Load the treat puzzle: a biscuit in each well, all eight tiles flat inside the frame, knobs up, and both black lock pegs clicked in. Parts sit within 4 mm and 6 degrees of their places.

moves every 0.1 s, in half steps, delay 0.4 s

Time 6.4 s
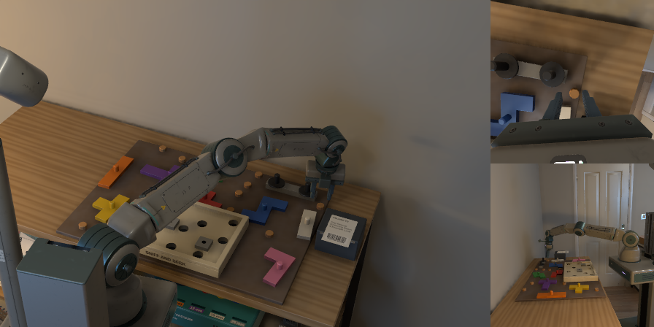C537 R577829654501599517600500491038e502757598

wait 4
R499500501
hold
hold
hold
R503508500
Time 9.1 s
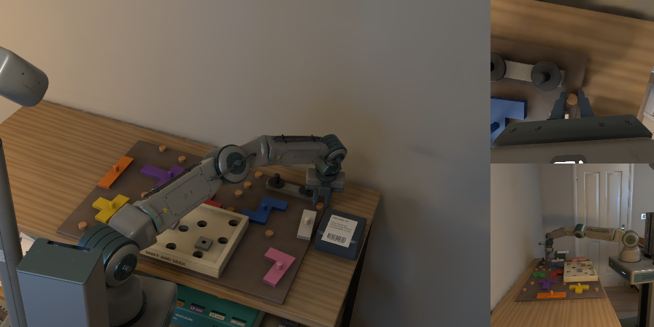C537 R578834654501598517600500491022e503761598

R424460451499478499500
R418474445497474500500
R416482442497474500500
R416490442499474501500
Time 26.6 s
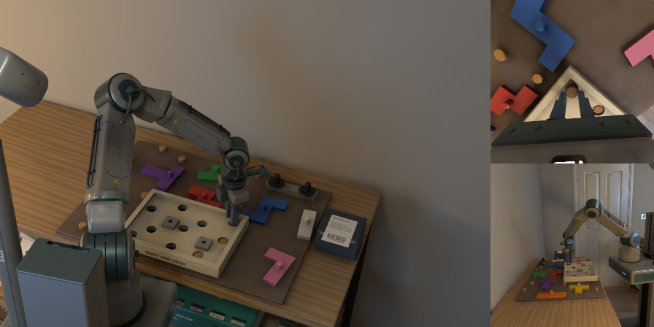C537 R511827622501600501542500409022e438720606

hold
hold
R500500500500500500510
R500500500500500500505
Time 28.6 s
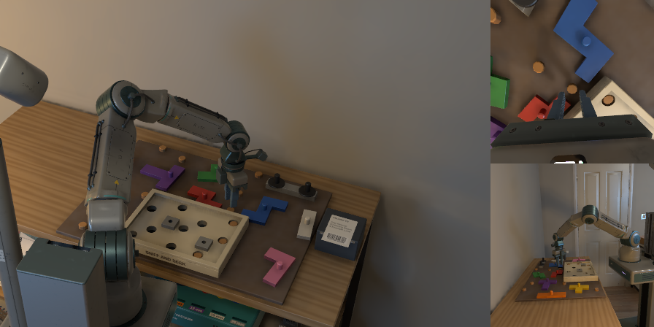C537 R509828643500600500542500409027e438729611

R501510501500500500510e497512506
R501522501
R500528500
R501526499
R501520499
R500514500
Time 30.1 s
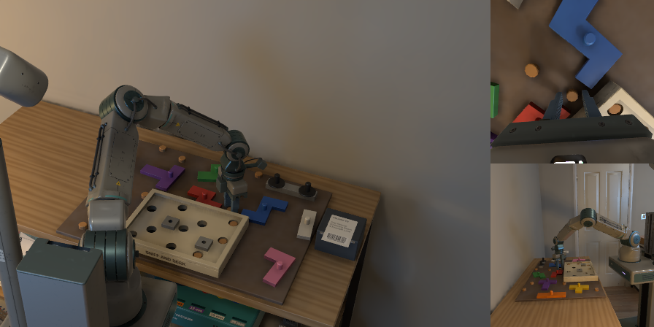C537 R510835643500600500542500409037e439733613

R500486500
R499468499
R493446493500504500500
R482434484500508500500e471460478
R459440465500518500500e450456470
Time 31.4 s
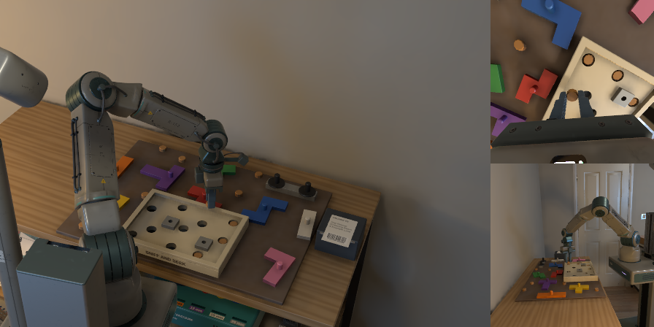C537 R490819626500600501513501401022e417716599

R486522488499506501500
hold
R501504499500500500500
hold
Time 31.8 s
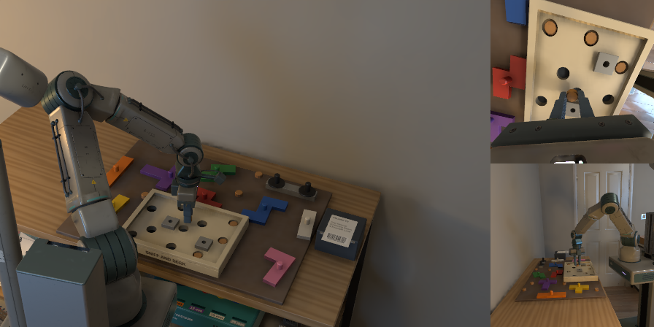C537 R478823615500600501493501400022e408715595

R500500500
hold
hold
hold
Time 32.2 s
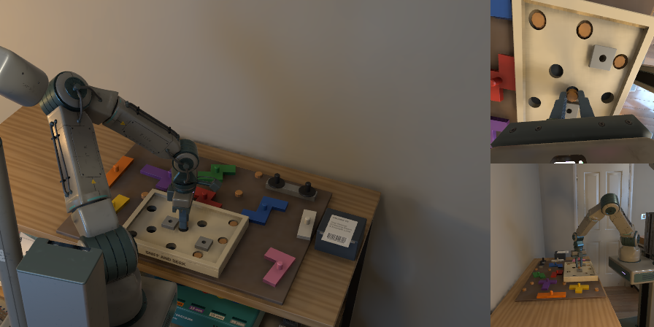C537 R477826614500600500491500400022e408715595

R499504501
R499508501
R500512503
R499514501
R500512500
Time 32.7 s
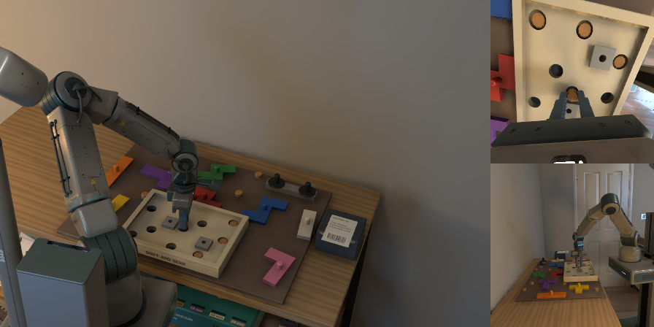C537 R477826615500600500491500400022e408715595

R500510500
hold
hold
hold
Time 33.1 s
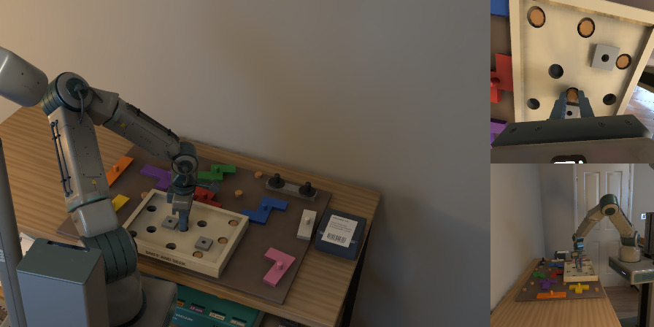C537 R477829615500600500491500400022e409717597

R501500499500500500510
hold
R500500500
hold
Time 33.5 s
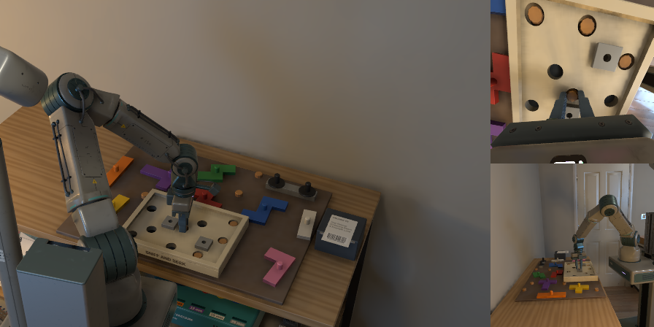C537 R477830615500600500491500400022e409717597

R500498500
R500486500
R500474506
R498462524500496500500
R495456551500492500500e486498491
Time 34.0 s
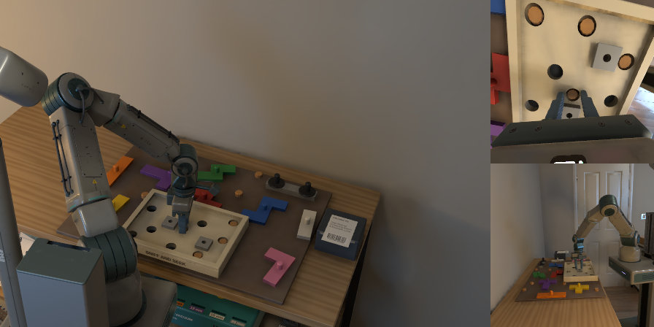C537 R477829615500600500491500400032e409717597

R495470576500488500500e489514505
R493488595500484500500e498528521
R492498603500482500500e503534530
R492500603500482500500e509536533
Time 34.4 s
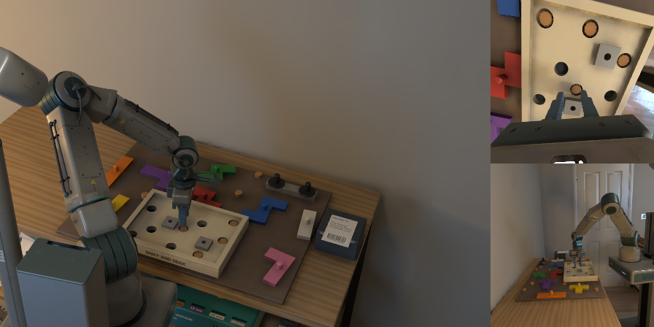C537 R476822620500600500494500400032e407715594

R492500603500482500500e514538533
R491500604501484501500e519538532
R492500603501484501500e523540533
R494500602503484500500e527542535
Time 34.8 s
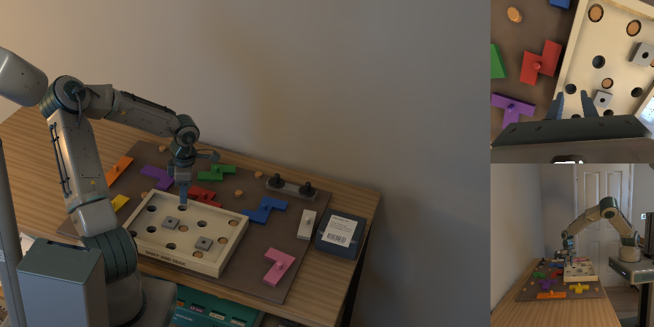C537 R475820641500600500507500400032e408722600

R492502603503482500500e533544535
R494502604503482500500e538548535
R494504604501482501500e544556535
R494508602501484501500
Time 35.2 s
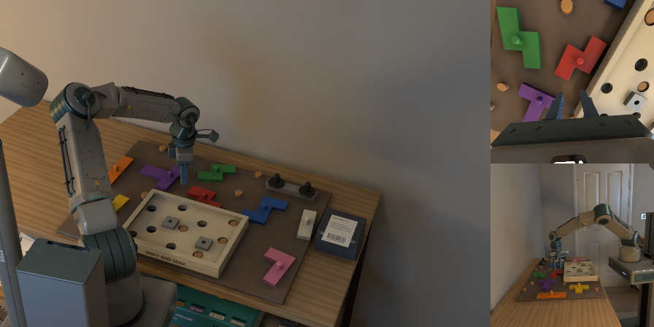C537 R473820664500600500519500402032e412731608

R492514600501484501500
R494516596503484500500
R497520579503488500500
R498524559501490501500
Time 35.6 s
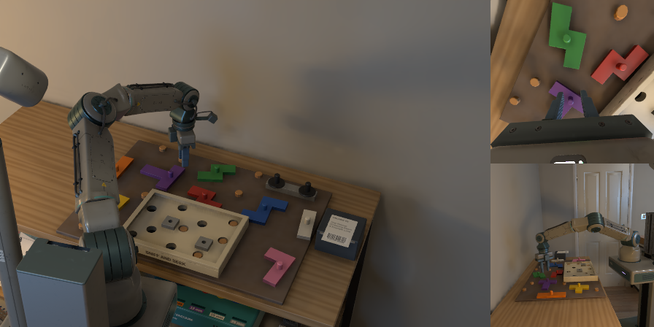C537 R471821686500600499532499405032e422743616

R499524534
R500520514
R498510504503500500500
hold
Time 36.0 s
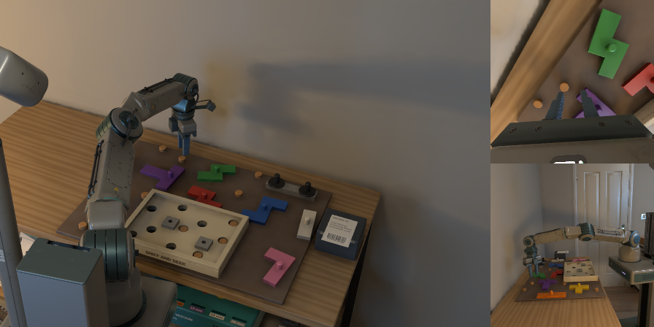C537 R470825703501600499541499409032e438758621

R499500501
R501498501
hold
R501500499
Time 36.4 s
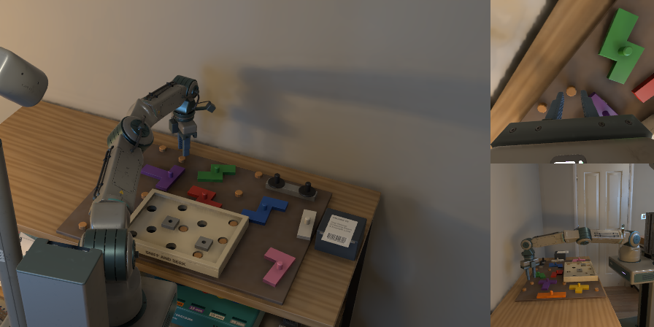C537 R470828704501600500542500409032e440761622

hold
hold
R499510501500500500506
R500522503
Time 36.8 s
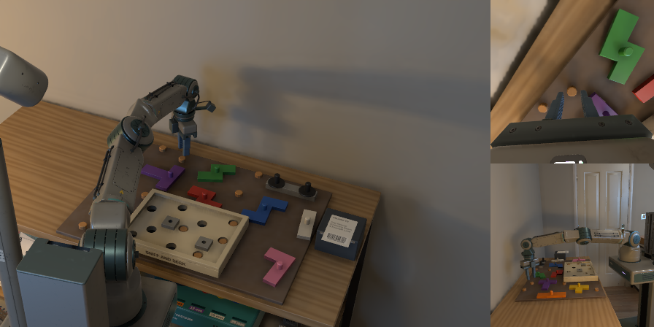C537 R470828705500600500542500409032e441761622

R503528503
R503528500
R501522499
R500514500
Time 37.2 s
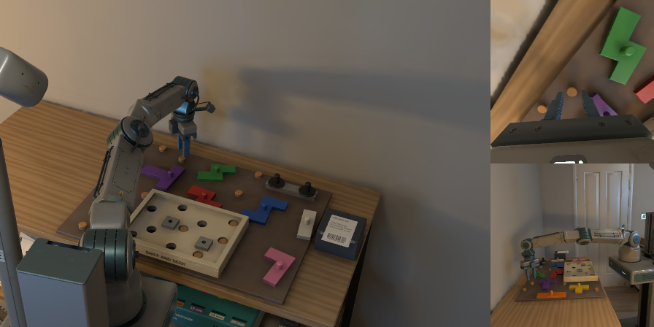C537 R470830705500600500542500409038e441763622

R500508500
hold
hold
hold
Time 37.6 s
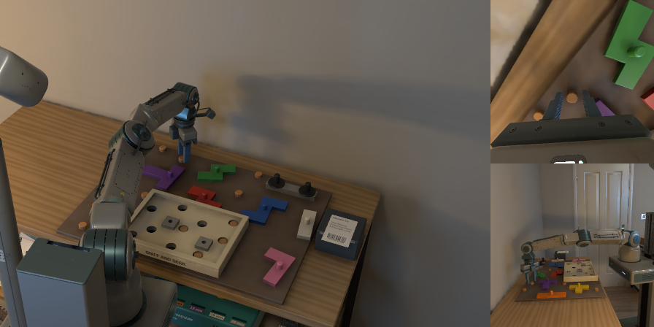C537 R470835705500600500542500409038e441765622

R500498500500500500481
hold
hold
hold
R500494500
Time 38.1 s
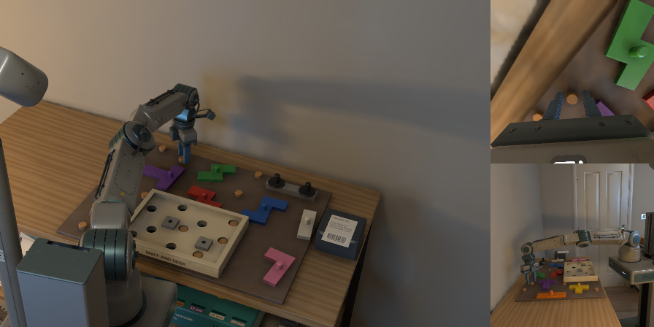C537 R470835705500600500542500409026e441765622

R499482499500500500496
R496466484
R490450463e434434488
R481446439e410416477
R476454419e402410466
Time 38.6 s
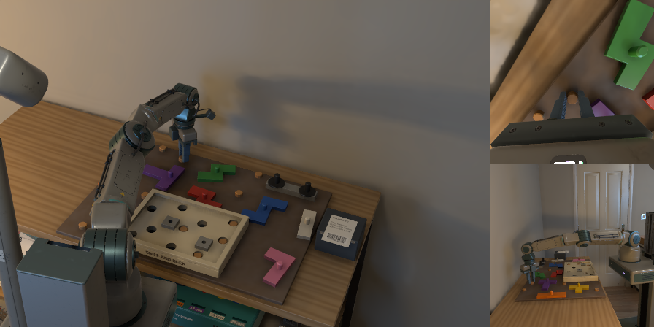C537 R470834705500600500542500409022e441764622

R475466406e408416457
R475476400
R474486399
R474492399
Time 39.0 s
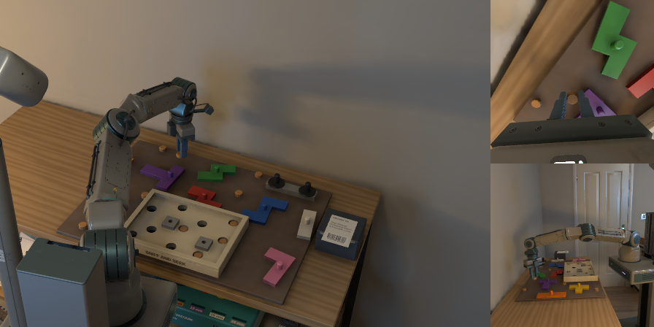C537 R467824696500600501542501409022e424747617

R474496399e444446449
R474498399e449452449
R474500399e455452446
R475500400e462452445
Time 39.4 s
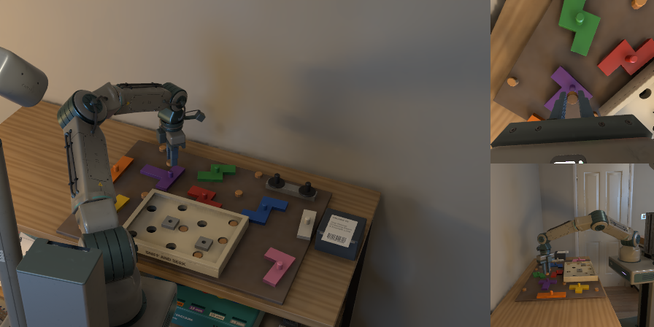C537 R461820675500600501542501409022e409731607

R475500400e468454442
R472500400e472454441
R474500399e477456440
R475502400e479458440
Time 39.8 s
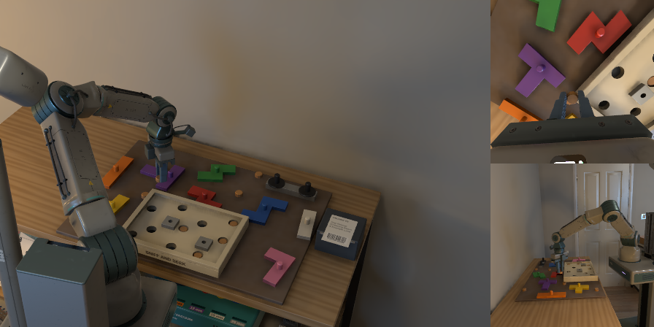C537 R456820653500600501542501409022e399721595

R475506403499498499500e484462441
R475510406e489464444
R477512414e493470452
R481514430e495478466
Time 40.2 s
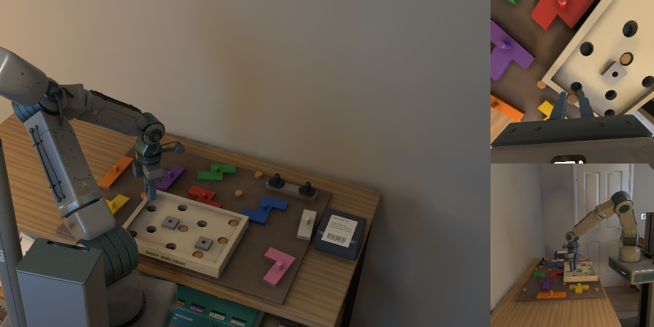C537 R450820631500600501541501409022e394711582

R486516453e498490483
R494518476
R499514490
hold
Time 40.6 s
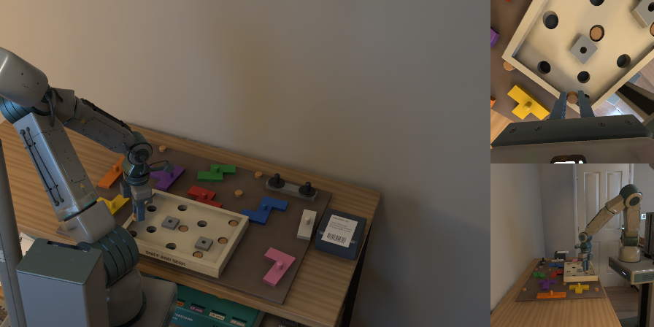C537 R444823612500600501542501409022e393704571

R500502500
hold
hold
hold
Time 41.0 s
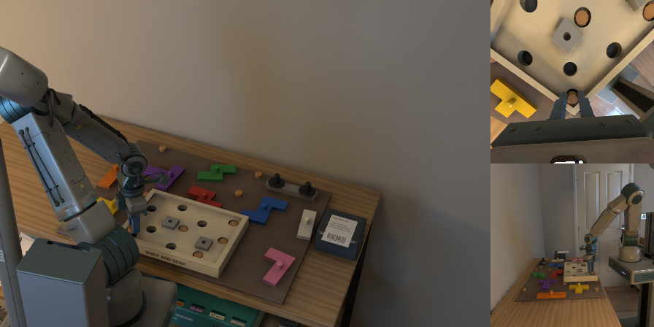C537 R443826607500600501542500409022e393704572

R497502500
R497508500
R497512500
R500514500
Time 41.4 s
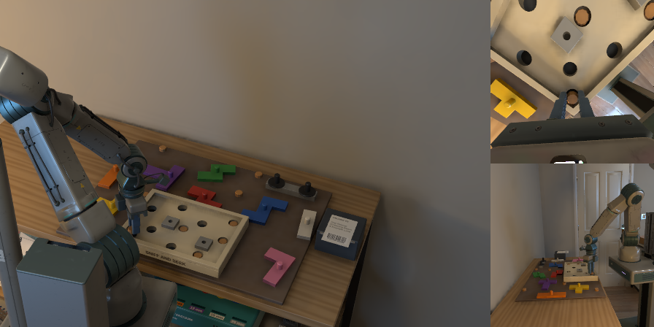C537 R443826607500600501542501409022e393704572

R500514500
R500510500
hold
hold
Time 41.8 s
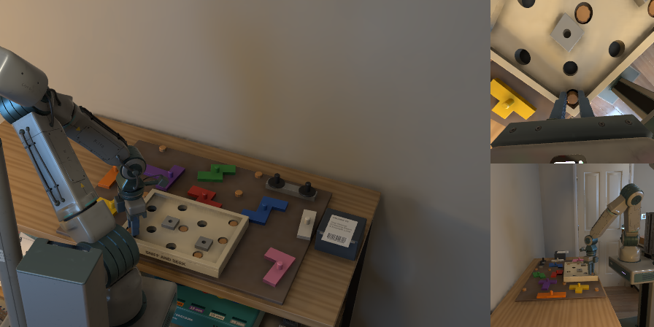C537 R443828607500600501542500409022e393705573

R500500500
hold
R500500500500500500510
R500500500500500500505
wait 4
R500498500
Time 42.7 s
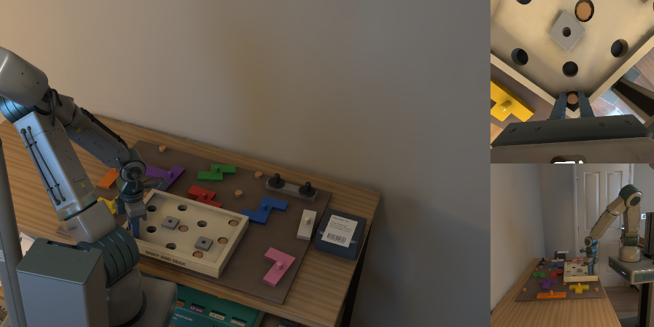C537 R442830607500600501542501409022e393706574

R500488500
R491476503500494500500
R463470510500472500500
R431470520500448500500e481482444
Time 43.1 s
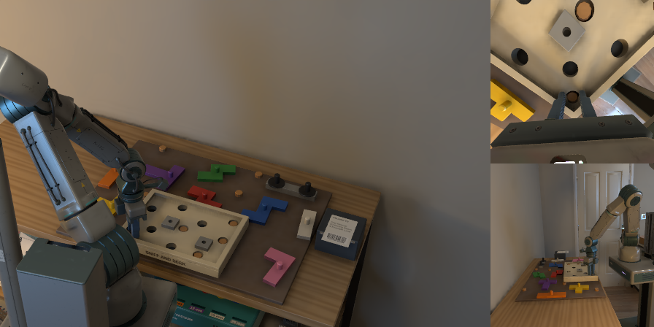C537 R442830607500600501542500409027e393706574

R408478528500428500500e478488447
R398490532500418500500e479494460
R396500532500418500500
R401508529500422500500
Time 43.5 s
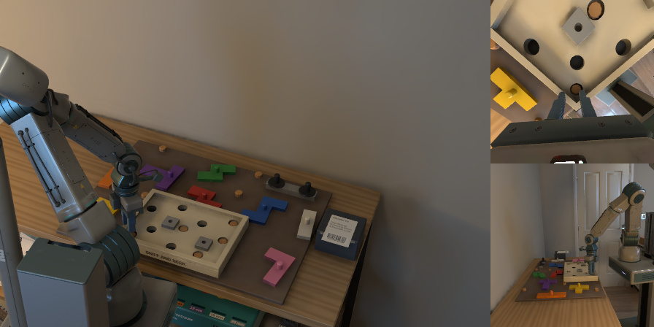C537 R435824610500600501559501420027e391702566

R419516524500436500500
R440522518500454500500
R466522510499474501500
R487520504499488501500
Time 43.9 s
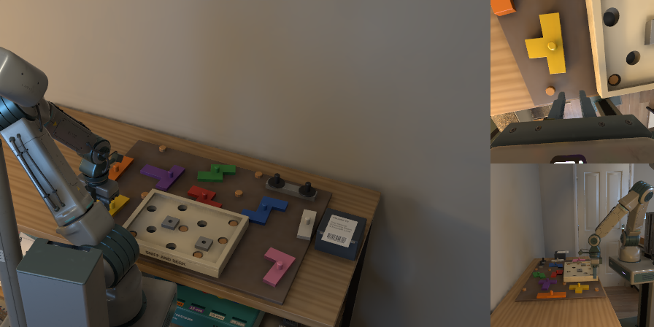C537 R413823616500600501594500467027e387702560

Re494508505
R500502500
hold
hold
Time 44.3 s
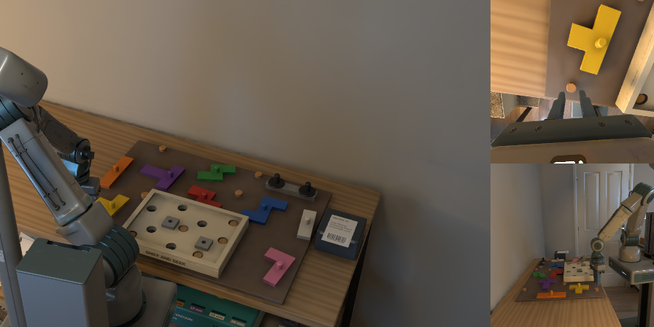C537 R404828619501600500600499490027e385705562

hold
hold
hold
hold
hold
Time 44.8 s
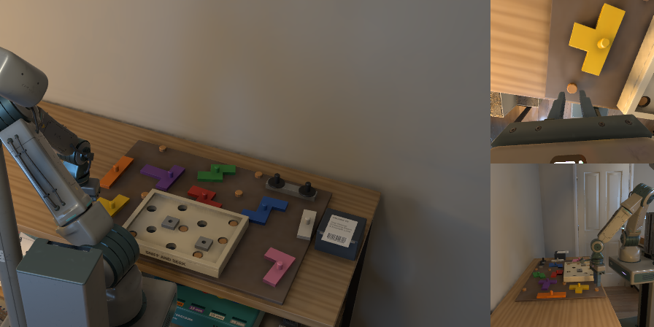C537 R404828619500600500600500490027e384705562

R501512501500500500511
R501524501
R500530503
R500526503
R500520500
R500514500
R500508500
